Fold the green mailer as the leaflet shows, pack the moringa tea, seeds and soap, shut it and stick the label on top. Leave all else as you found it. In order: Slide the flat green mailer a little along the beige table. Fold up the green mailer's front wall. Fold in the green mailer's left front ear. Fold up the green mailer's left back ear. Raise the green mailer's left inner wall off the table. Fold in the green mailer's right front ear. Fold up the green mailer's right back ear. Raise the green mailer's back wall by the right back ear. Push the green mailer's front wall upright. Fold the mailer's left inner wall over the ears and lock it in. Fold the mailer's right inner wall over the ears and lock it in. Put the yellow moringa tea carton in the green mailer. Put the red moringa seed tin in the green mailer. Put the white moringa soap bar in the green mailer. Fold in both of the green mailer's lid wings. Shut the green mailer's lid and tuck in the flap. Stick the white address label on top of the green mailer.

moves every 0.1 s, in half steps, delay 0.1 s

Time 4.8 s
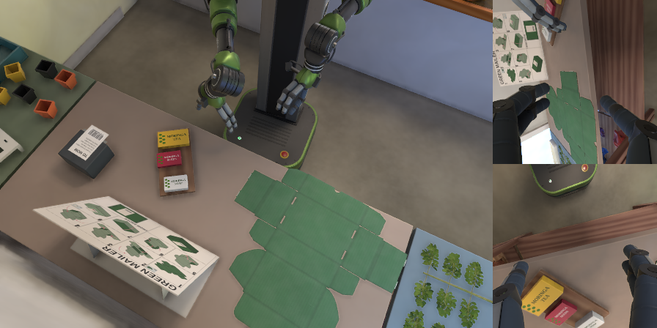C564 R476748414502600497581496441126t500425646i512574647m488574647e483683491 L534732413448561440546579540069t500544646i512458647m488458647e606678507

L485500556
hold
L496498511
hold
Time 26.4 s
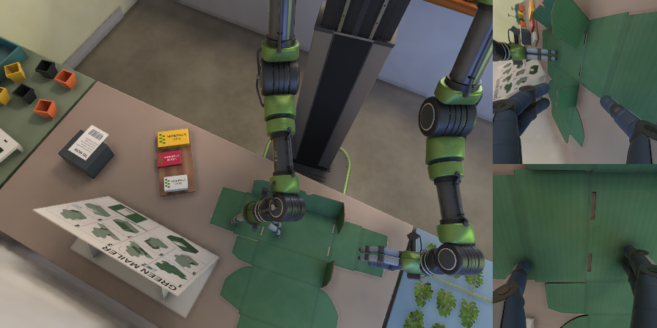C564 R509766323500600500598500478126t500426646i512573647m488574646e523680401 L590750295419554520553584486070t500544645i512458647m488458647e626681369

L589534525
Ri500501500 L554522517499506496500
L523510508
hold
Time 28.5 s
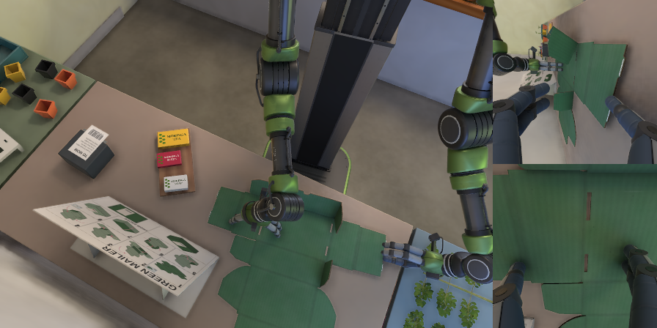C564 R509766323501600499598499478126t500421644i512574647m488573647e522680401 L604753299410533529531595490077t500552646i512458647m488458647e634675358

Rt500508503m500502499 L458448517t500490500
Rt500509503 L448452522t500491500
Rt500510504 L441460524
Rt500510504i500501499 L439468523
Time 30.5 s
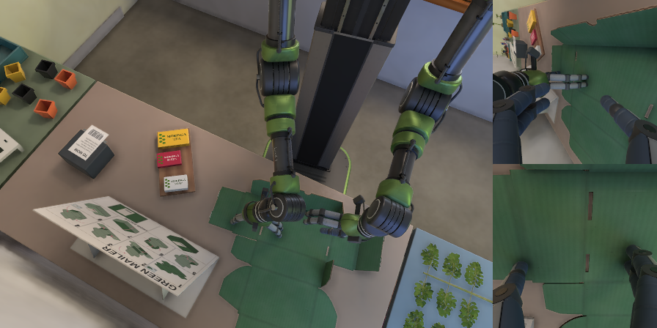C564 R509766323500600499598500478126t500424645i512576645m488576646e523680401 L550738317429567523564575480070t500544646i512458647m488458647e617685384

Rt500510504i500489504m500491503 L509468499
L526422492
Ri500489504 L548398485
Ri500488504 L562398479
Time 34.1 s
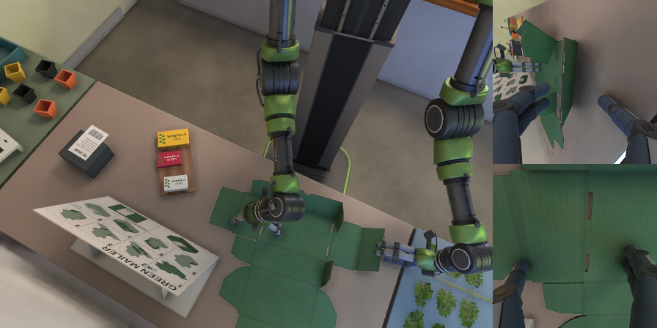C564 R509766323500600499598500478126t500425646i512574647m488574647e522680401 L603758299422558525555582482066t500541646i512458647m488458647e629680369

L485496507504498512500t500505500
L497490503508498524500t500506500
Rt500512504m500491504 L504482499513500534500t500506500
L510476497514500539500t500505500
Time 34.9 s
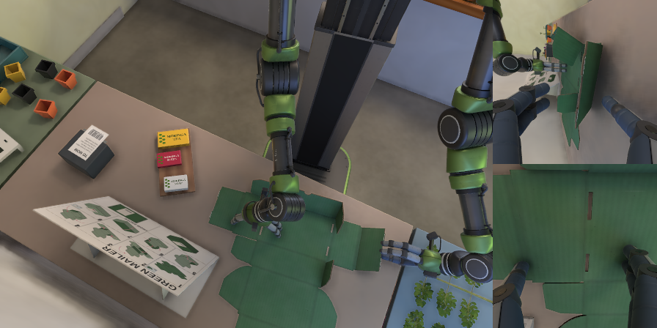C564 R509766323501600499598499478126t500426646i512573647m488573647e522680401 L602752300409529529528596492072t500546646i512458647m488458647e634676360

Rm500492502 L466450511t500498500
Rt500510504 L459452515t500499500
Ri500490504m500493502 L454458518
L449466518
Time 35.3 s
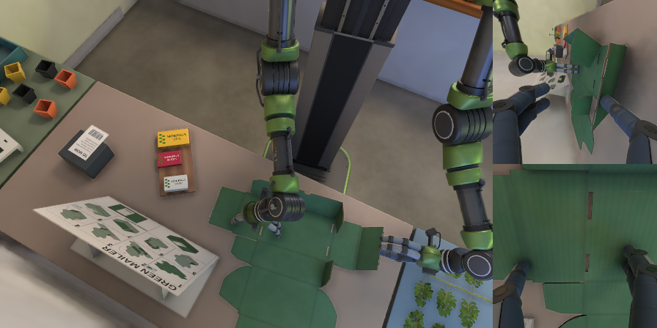C564 R509766323501600499598499478126t500426646i512573647m488573647e522680401 L597744302408525530524597493070t500545646i512458647m488458647e632678364

Ri500490503 L445476519
Rm500494502 L442484520500500500500t500499500
Ri500491503 L438498521498500495500
Ri500491503 L435504522496500488500
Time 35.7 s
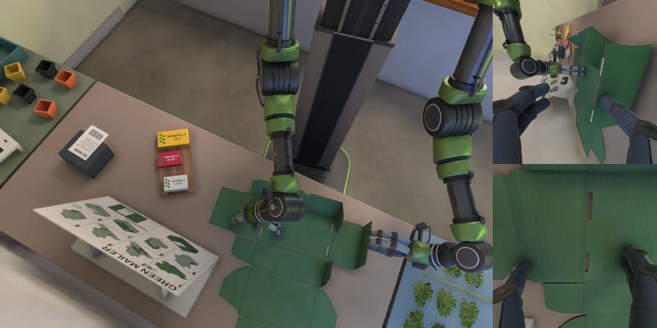C564 R509766323500600499598499478126t500426646i512573647m488573647e522680401 L589740304408525530524597493070t500544646i512458647m488458647e629681370

Rm500495502 L435484522494500481500
Rt500509503 L435456522490500473500
L426438525490500469500
Ri500492502 L411438530489500466500
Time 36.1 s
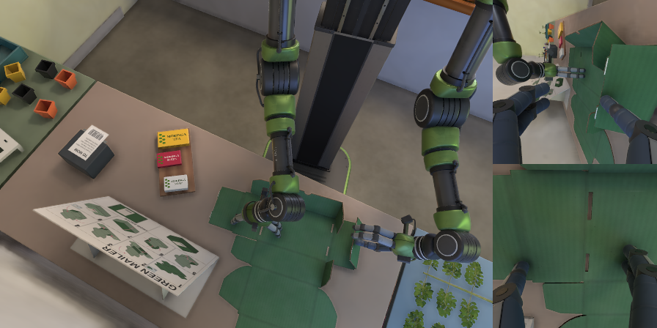C564 R509766323500600499598499478126t500426646i512573647m488573647e522680401 L578737308412537529536593489070t500544646i512458647m488458647e625683377

Rm500495501 L394454535490500469500
L385476538491500471500
Rt500508503 L386510536490500473500
Rm500495502 L393540534491500471500
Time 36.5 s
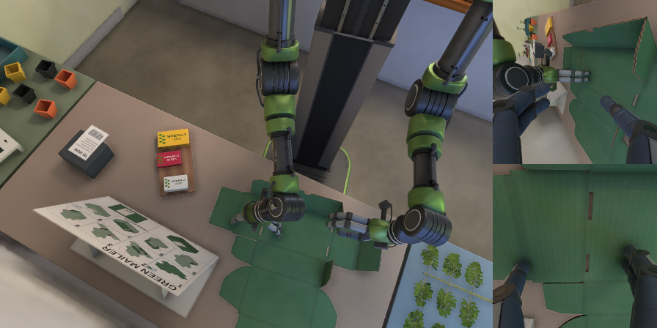C564 R509766323500600499598500478126t500426646i512574646m488573646e522680401 L561730313420555526552584484069t500544646i512458647m488458647e621685384

L421560525489500471500
Rm500496502 L450564516489500471500
Ri500492503 L476548508493500478500
Rt500507503 L492520504
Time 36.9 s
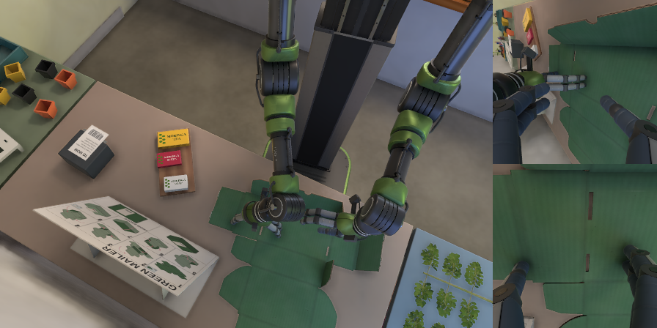C564 R509766323500600499598500478126t500426646i512574646m488574646e523680401 L549740317431569522565573479069t500544646i512458647m488458647e617685385

L509468499
L526422492
L548398485
L562398479
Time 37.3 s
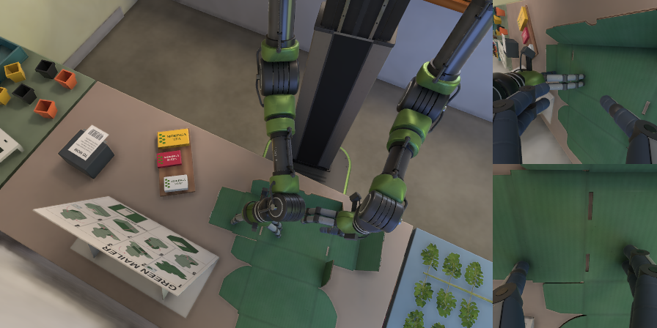C564 R509766323500600499598500478126t500426646i512574647m488574647e523680401 L551734316433571521568570479069t500544646i512458647m488458647e616684385

Rt500507502 L559416483
L545436486500500500500
L525462494
Rt500506502m500496502
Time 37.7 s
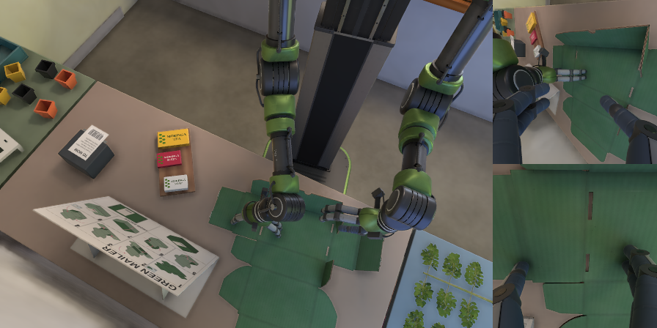C564 R509766323500600499598499478126t500426645i512574647m488574647e522680401 L560721314433571521568570479069t500544646i512458647m488458647e618685384

L502494501
hold
Rt500506503
Ri500493504
L517510493501500503500
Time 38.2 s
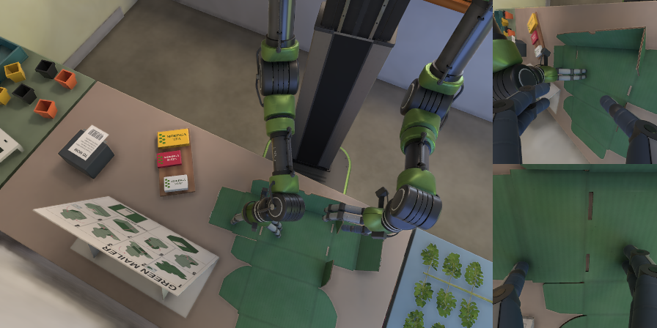C564 R509766323501600499598499478126t500425645i512574647m488574647e522680401 L561719313433571521568570479069t500544646i512458647m488458647e618684384

Ri500493503m500497501 L550530484502500505500
L581548473502500507500
L600558469504500508500
Rt500505502i500493502 L607560468503500510500
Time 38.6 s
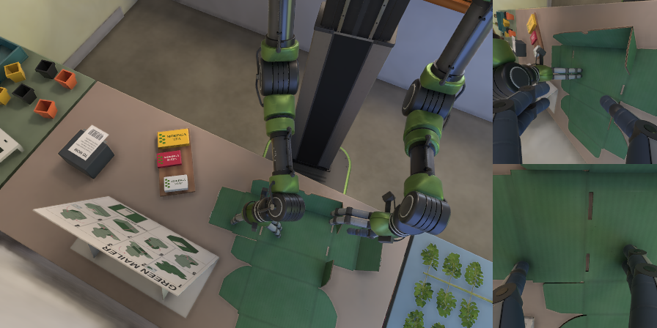C564 R509766323500600499598499478126t500425646i512574647m488574647e522680401 L567723311431569522566572479069t500544646i512458647m488458647e620685384

L607560468503500510500
L605560467501500509500
L605562467502500507500
Ri500494502m500498501 L604564469502500507500
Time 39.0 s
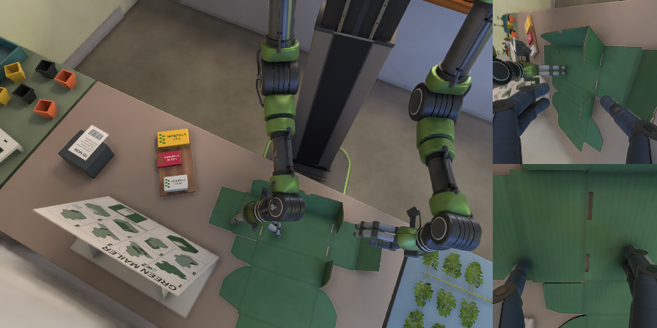C564 R509766323500600499598499478126t500425646i512573647m488573647e522680401 L585733305427565524562576481069t500544646i512458647m488458647e624684381

L602566470502498507500
L585578475502498507500
Ri500494502 L555594483504500508500
L528588493502500507500
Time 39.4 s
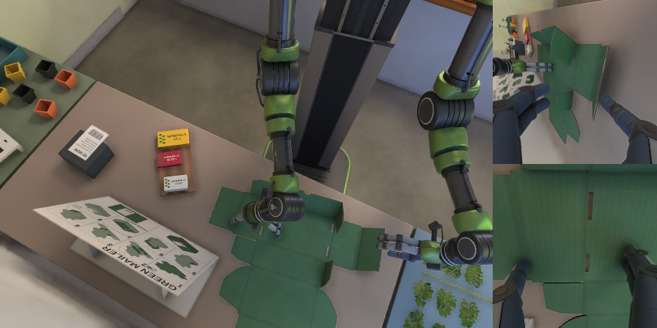C564 R509766323500600499598500478126t500425646i512574647m488574647e522680401 L602744300424560524558580482069t500544646i512458647m488458647e628683375

L509558499
Rm500498500 L502526501
hold
Rt500505501
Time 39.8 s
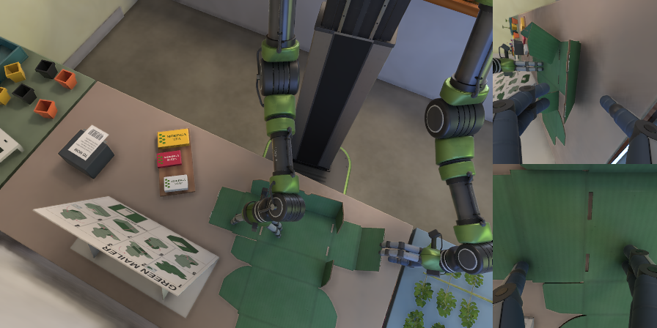C564 R509766323500600499598499478126t500425646i512574647m488574647e522680401 L606755299422557525555582483069t500544646i512458647m488458647e630681369

Ri500494502
L497500501
L493510502
Rt500505502i500494502m500498501 L488520504
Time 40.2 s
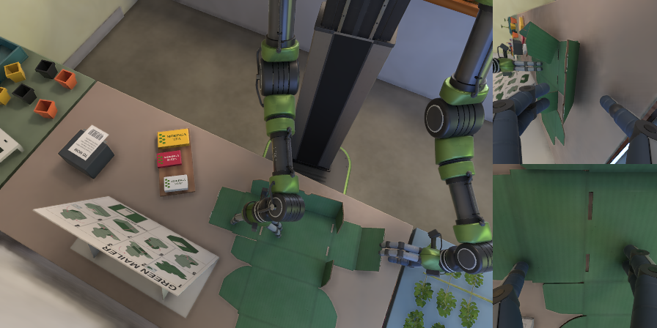C564 R509766323501600499598499478126t500425645i512574647m488574646e522680401 L606756299422558525555582483069t500544646i512458647m488458647e630681369

L481520506
Rt500505503 L478512507
L475504510t500502500
Rt500505503 L475502510501500503500t500504500
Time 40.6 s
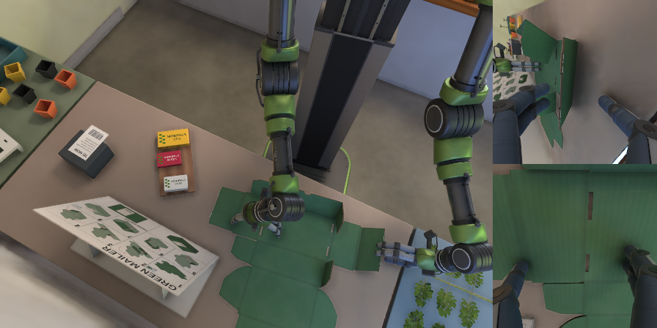C564 R509766323501600499598499478126t500425645i512574646m488574646e522680401 L603758299422558525555582482067t500541645i512458647m488458647e629680369

Rm500499501 L485496507506500513500
Ri500495502 L497490503510502527500t500505500
L507482498511502536500t500505500
L510474497511500540500
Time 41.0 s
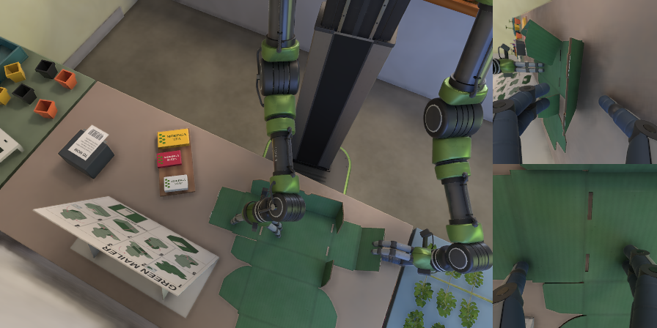C564 R509766323500600499598500478126t500425646i512574646m488574647e523680401 L601758300419553526550585484068t500543645i512458647m488458647e629680368

L510466497513500541500
L504460499512500538500t500499500
Rt500505501 L493454502510500527500t500498500
L478452507
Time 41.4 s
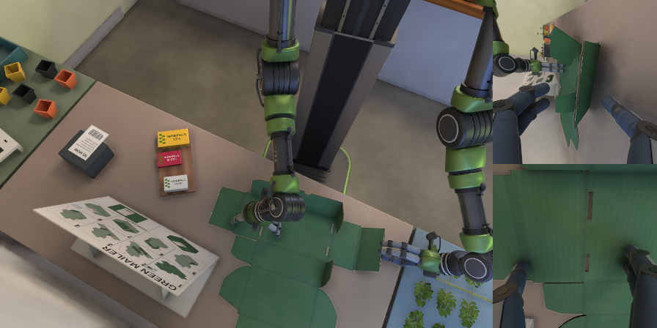C564 R509766323500600499598500478126t500425646i512574646m488574647e522680401 L602752300410531529530595491072t500546645i512458647m488458647e634676359

L466450511
L458452517499500502500
Rt500504502 L454458518
L449466518
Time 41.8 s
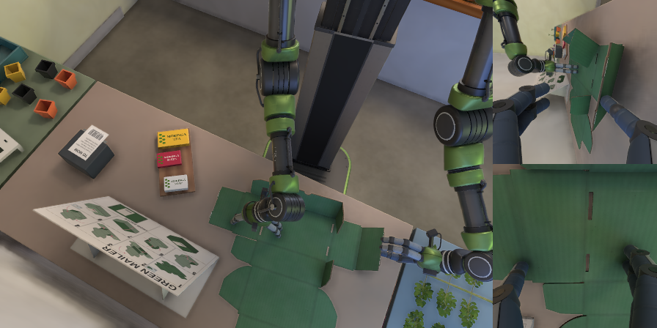C564 R509766323501600499598499478126t500425645i512574646m488574647e522680401 L598744301408525530524597493070t500545645i512458647m488458647e632678364

L445474519
L442484520500500500500
L438498521499500496500
L435506522498500489500
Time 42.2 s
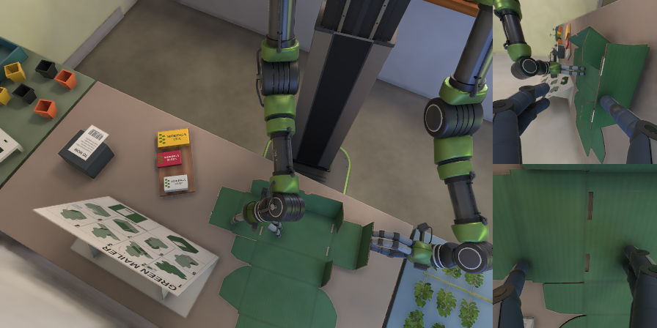C564 R509766323500600499598499478126t500425645i512574646m488574647e522680401 L590740304408525530524597492070t500545645i512458647m488458647e629681370

L435484522494500481500
Ri500495503 L437456522490500473500
L426438525490500469500t500499501
L411438530489500466500
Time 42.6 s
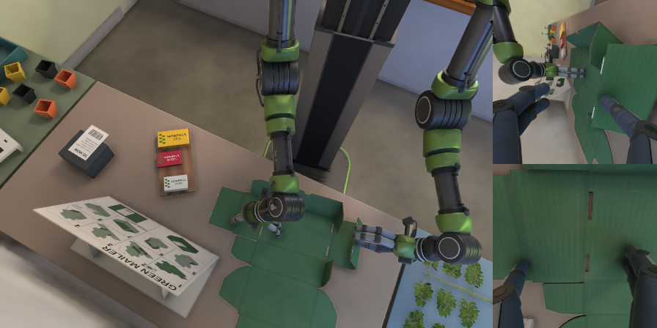C564 R509766323500600499598499478126t500425645i512574647m488574647e522680401 L580738307411535529533594489070t500544645i512458647m488458647e625683377

Rt500504502i500495502 L394454535490500469500
L385476538489500471500
L386510536491500471500
Ri500495501 L393540534491500471500t500501499
